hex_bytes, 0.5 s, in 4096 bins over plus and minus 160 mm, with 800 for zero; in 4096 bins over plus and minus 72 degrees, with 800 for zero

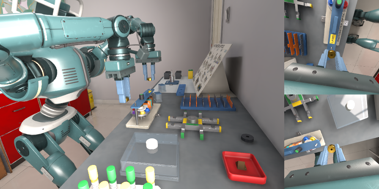R -69 153 493, 0 100 -1, -34 0 -94, 24. L 23 146 752, 0 100 0, -93 0 37, 24. Base. Camera 290, -2 29 96, 100 8 0

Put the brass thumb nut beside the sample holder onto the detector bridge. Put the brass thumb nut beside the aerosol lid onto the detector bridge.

88A54D7BC8048093F8FFF800800800800800800FFF800800800
